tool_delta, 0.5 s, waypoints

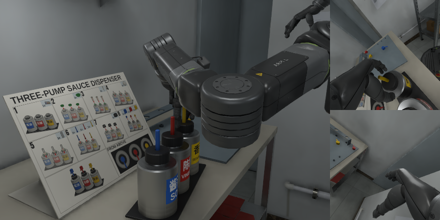R 622 50 1443, 0 100 0, -83 0 56, 96, tips 15 -12 123, 21 106 124, 4 106 125, -13 107 122, -28 104 102. L 54 257 825, 1 100 0, -47 0 -88, 67, tips 16 -4 125, 24 -86 126, 6 -85 126, -10 -40 66, -21 -40 59. Base. Camera 421, 0 27 96, 100 0 0

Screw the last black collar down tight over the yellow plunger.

R499500501t500500500 L500500517500500500496t499496500i500500500m500500500r500500500l500500499 B500500500
